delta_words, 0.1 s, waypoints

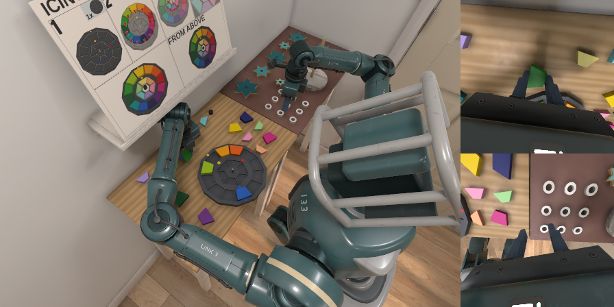R 218 722 684, -1 100 0, 34 1 94, 43. L -137 783 505, -1 100 2, 72 -1 70, 32. Base. Camera 819, 2 84 54, 100 -2 0

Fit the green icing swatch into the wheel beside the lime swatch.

R right 0 tipaway 0 L right 59 up 18 near 74 cw 15 close 3 B501500500
